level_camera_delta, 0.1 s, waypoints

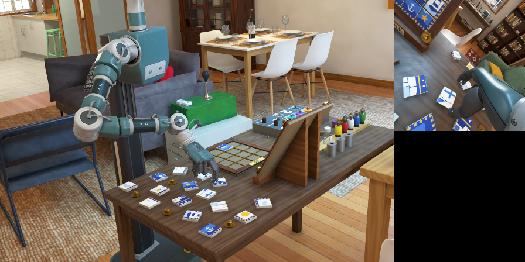R -21 746 1540, 0 100 0, 79 0 -62, 70, tips 15 4 124, 24 89 126, 6 89 125, -10 40 66, -21 39 59. Base. Camera 1605, -2 34 94, 100 7 0

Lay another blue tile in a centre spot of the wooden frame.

R500531500500500500501t500500500i500501500m500500500r500500500l501500498 B500500500
